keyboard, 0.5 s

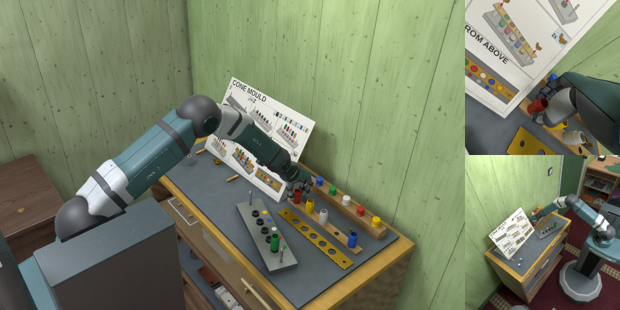R 198 1004 1110, 0 100 0, 79 0 61, 28, tips 15 25 124, 24 68 125, 6 68 125. Base. Camera 1918, -1 60 80, 100 1 0

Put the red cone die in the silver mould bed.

> f1 x22 thumb 0 1 0 index -1 -3 0 middle 0 -6 0
